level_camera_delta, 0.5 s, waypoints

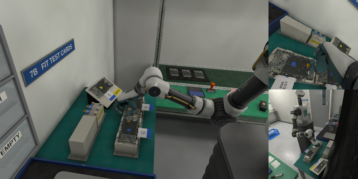R -26 517 637, -5 99 -13, -96 -1 29, 7, tips 18 31 106, 18 62 108, 6 44 75, -10 40 66, -22 39 60. Base. Camera 594, 2 51 86, 100 -4 0

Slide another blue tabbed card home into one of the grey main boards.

R423472505503582502501t500500500i500500500m500500500r500500500l500500500 B500500500
